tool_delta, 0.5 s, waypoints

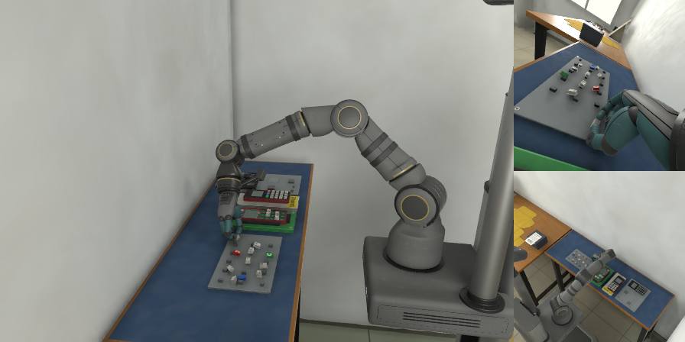R -53 531 958, 25 96 -11, -39 0 -92, 3, tips 15 27 91, 15 49 92, 6 36 62. Base. Camera 538, 0 35 94, 100 0 0

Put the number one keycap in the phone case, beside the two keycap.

R500500500500500500497t500502499i500497499m500500497
